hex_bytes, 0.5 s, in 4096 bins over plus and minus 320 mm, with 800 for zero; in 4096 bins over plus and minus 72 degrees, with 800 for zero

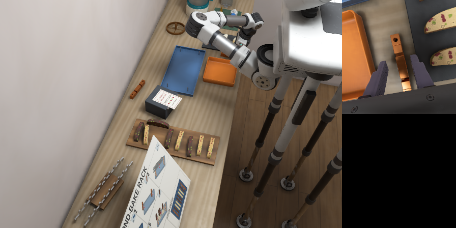R 349 1203 1423, -36 93 10, 26 0 96, 40. Base. Camera 2107, 1 77 63, 100 -2 0

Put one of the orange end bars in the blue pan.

7D88118598168087EBA20800800800
